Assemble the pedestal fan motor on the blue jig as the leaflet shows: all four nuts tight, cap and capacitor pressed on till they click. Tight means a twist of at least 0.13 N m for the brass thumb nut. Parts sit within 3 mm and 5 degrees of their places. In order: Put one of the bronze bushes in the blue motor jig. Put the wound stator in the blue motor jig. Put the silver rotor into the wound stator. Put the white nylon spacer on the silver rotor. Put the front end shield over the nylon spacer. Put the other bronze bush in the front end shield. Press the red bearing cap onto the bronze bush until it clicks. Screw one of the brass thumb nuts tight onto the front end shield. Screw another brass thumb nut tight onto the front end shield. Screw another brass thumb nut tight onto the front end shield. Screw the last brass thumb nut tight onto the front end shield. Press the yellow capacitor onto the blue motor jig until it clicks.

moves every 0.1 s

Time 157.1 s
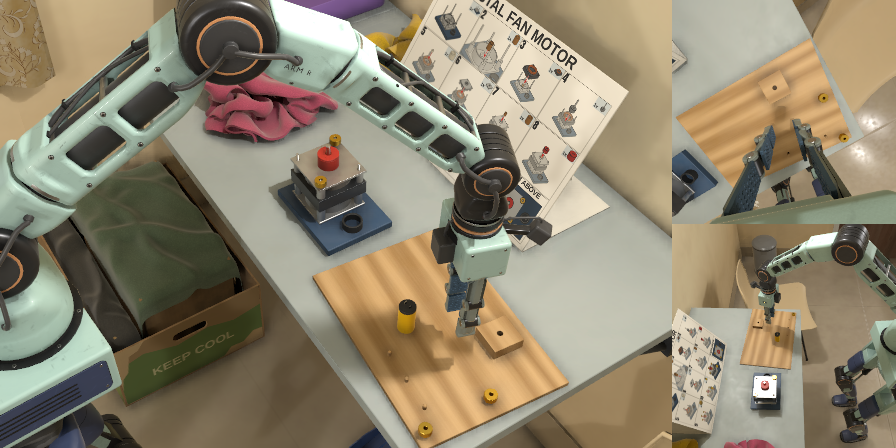C546 R545750442500600500531500405034e476627433

R523511455500472500500
R519512461500482500500
R515513470500491499500
R508513483
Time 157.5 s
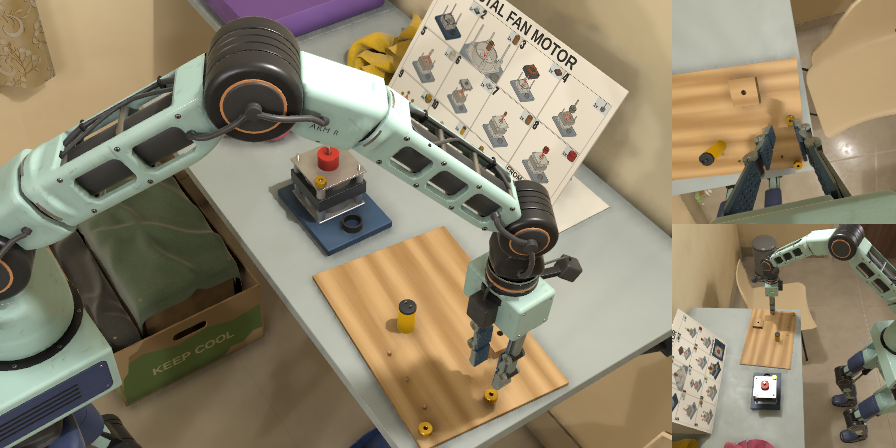C546 R554755426500600500558500418034e482635422

R503513494
R501508499
hold
R500500500
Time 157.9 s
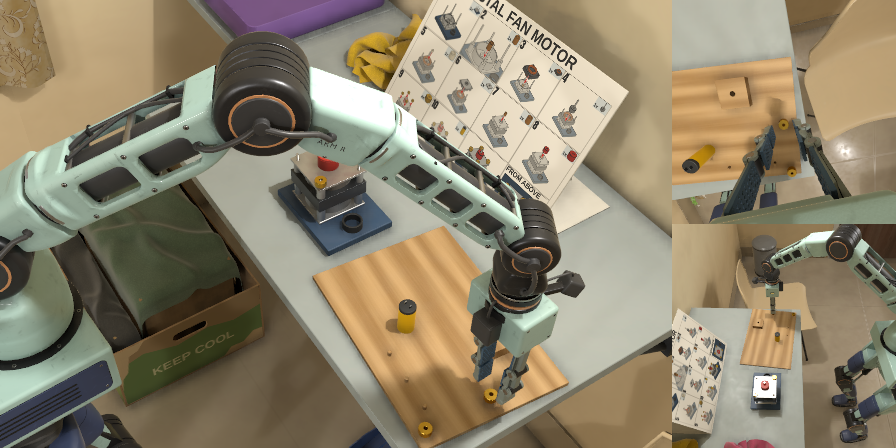C546 R555759424500600500558500418034e484637421

hold
hold
hold
R500503500
R500507500
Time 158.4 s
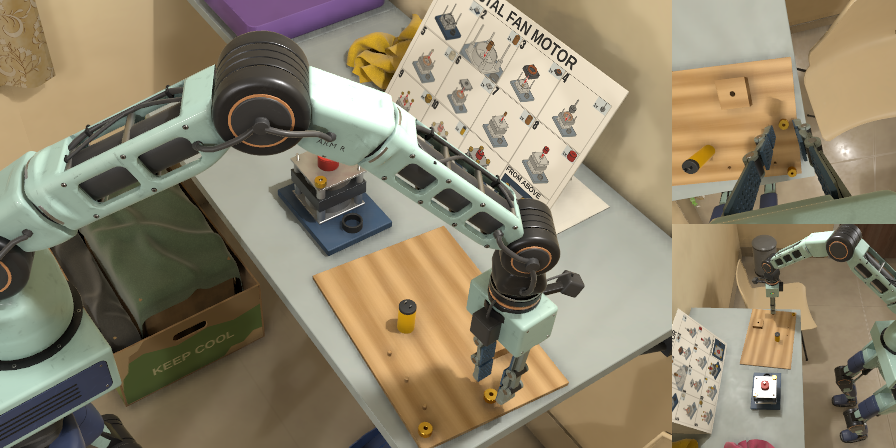C546 R555759424500600500558499418034e484637421

R500512501
R500515501
R500513500
R500508500500500500491
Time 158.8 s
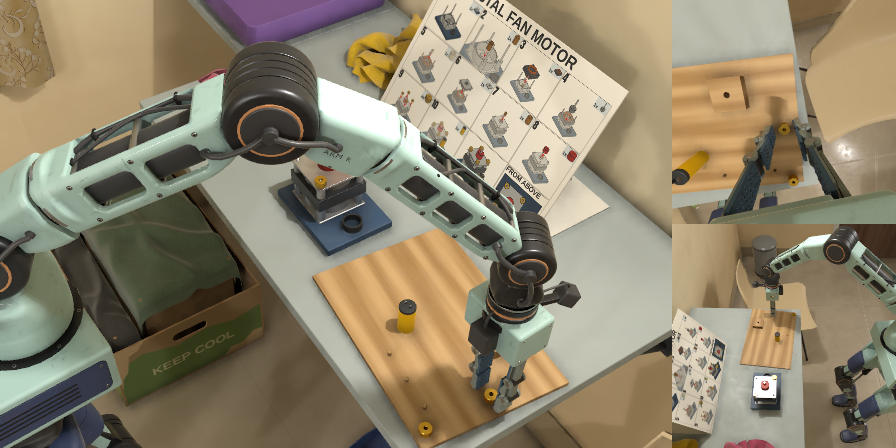C546 R555765424500600500558500418034e486640421

R500505500
hold
hold
R500500500500500500475
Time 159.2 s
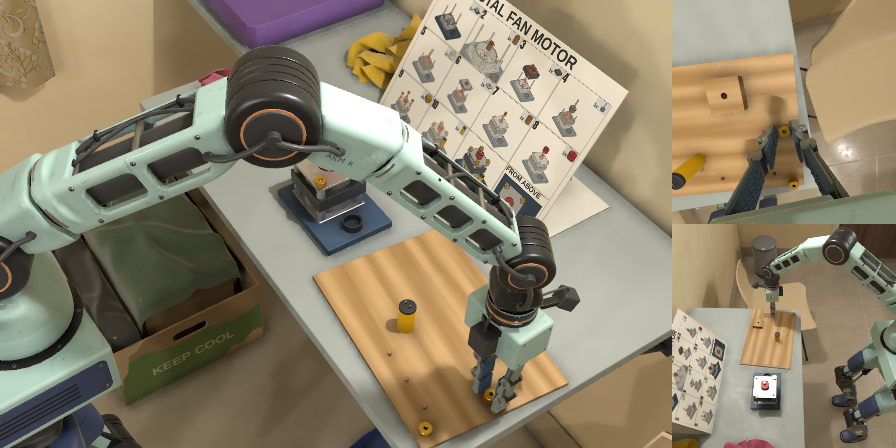C546 R555766424500600500558500418025e486641421

hold
hold
hold
hold
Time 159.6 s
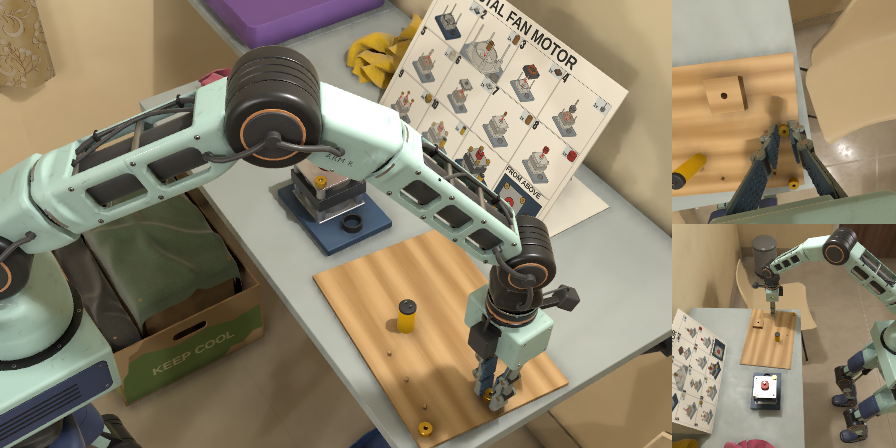C546 R555766424500600500558500418018e486641421

hold
R500493500500499500500
R499486503500497500500
R493482514500490500500
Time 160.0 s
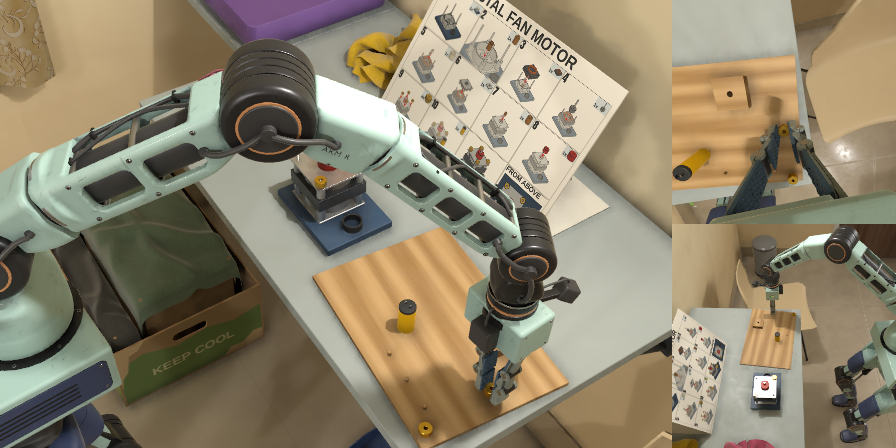C546 R554762425500600500561500421018e485639421

R487483527500480500500
R482484538500465500500
R480486543499452501500
R479487545500445501500
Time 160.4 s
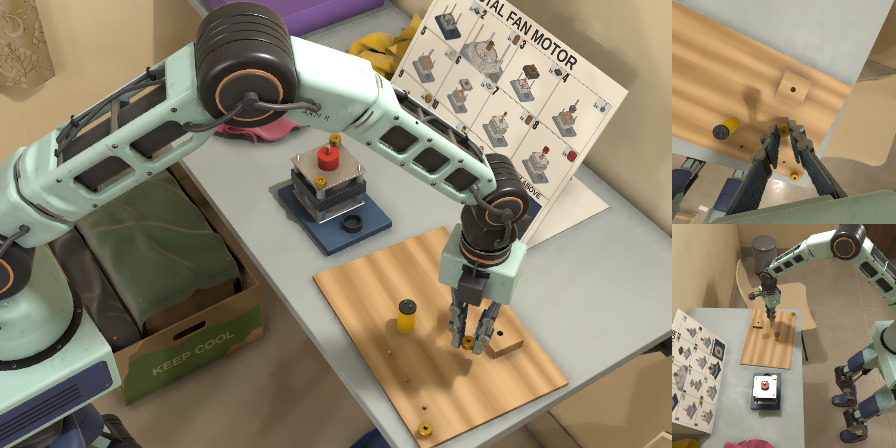C546 R546756442501600499595499468018e480631425

R479488545500444501500
R478488545500444500500
R478488546500444500500
R479488545501444501500
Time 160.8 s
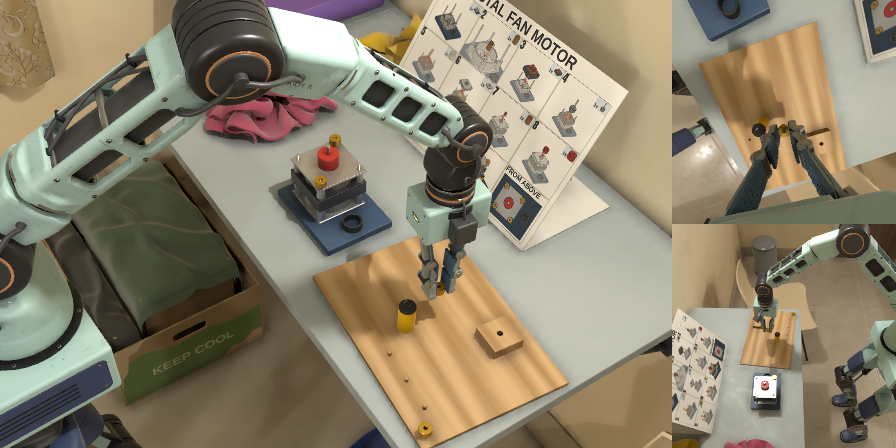C546 R536750462501600499586499551018e476626427

R479488544501444501500
R479488544500444501500
R478488545500445500500
R478488546501444500500
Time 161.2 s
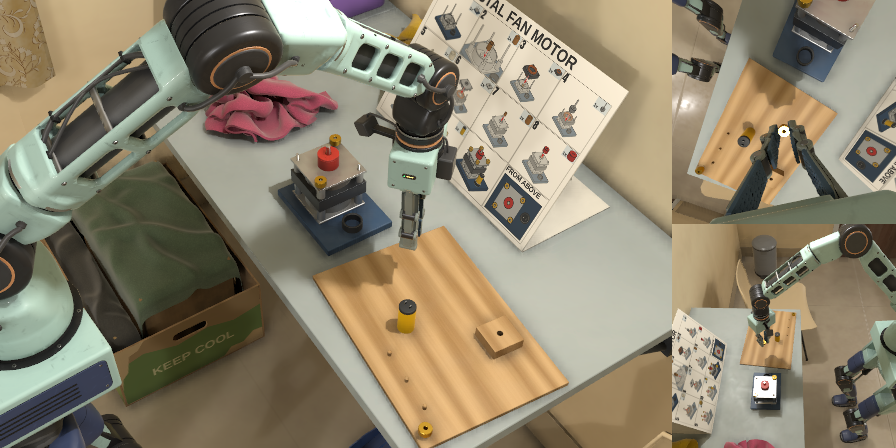C546 R527745482501600500518500598018e475625429

R478488544500444501500
R479488544500445501500
R479488546501445500500
R479487546501449500500
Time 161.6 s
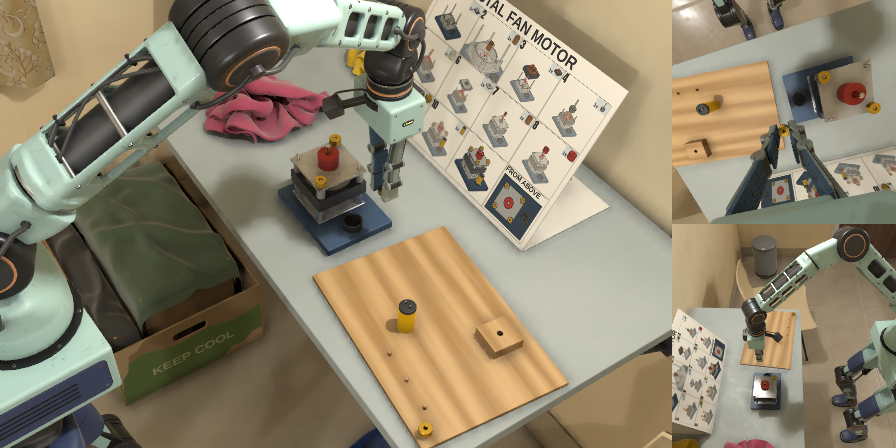C546 R517739501501600500439500579018e476628433

R478488546500455500500
R481492539500471500500
R485497530501486500500
R492504517501495500500
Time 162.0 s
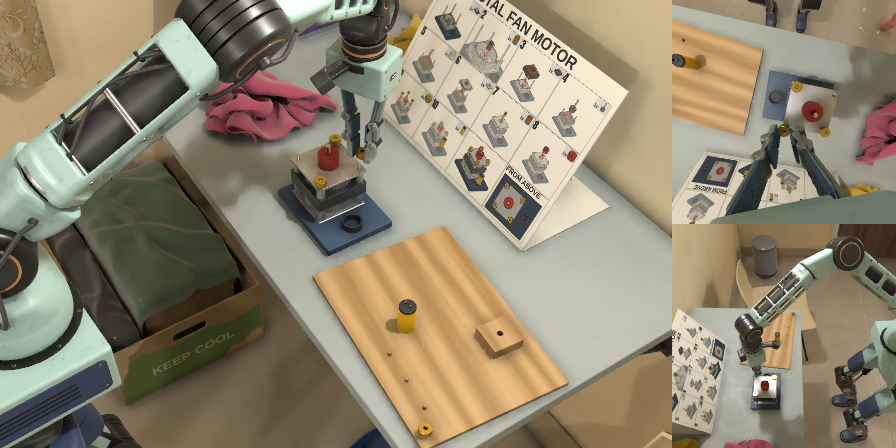C546 R510736517501600500414501551018e476631441

R497510507
R499509502
hold
hold
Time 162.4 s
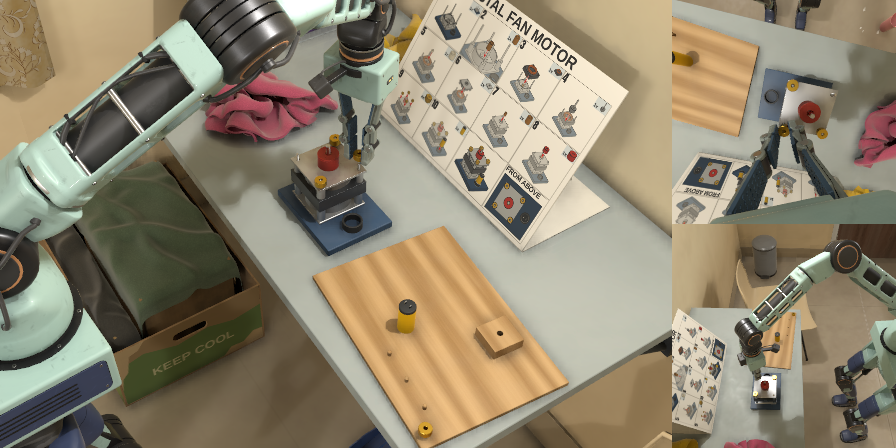C546 R509739518501600501414500551018e477633443

hold
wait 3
R501502500
R501505500
R500507500
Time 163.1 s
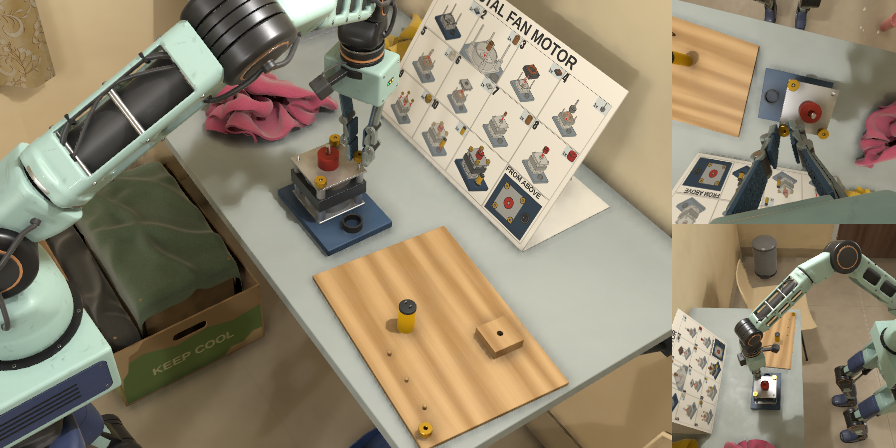C546 R509740517501600501414500551018e477633443

R500509500
R500508500
R500507500
hold
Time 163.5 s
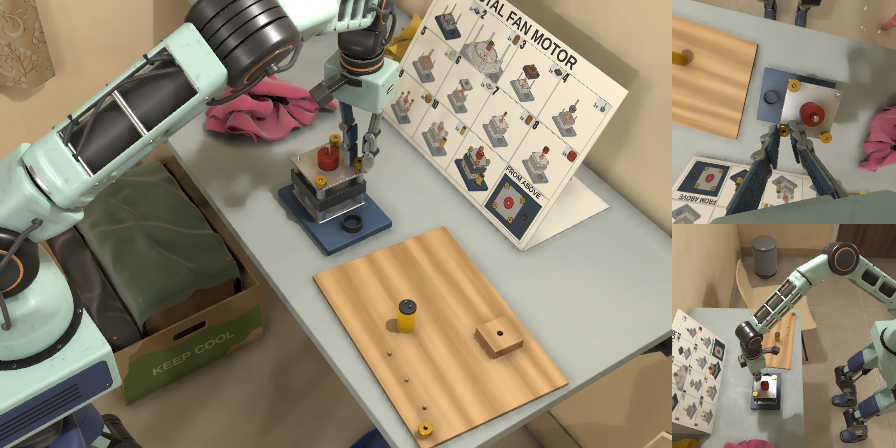C546 R509744517501600500414500551018e478635444

hold
hold
hold
R501501500500524500500
R501501500500549500500
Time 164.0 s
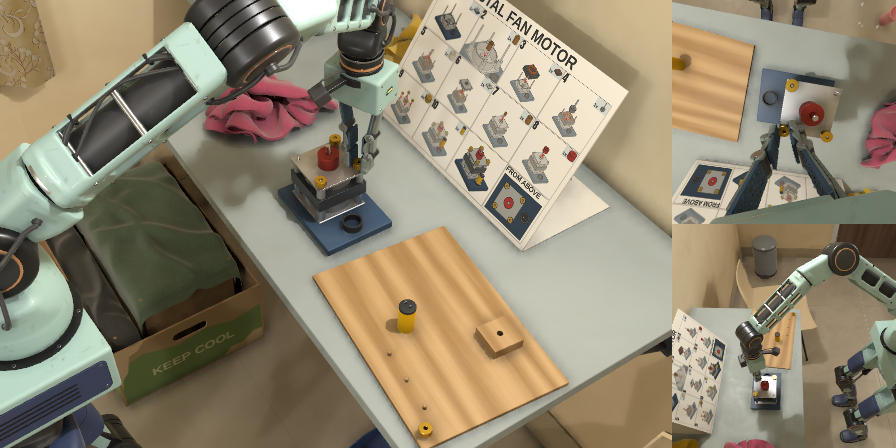C546 R509744517501600501422500562018e477634445

R501501500500558500500
R501500500500559500500
R501500500500559500500
R501500500500559500500
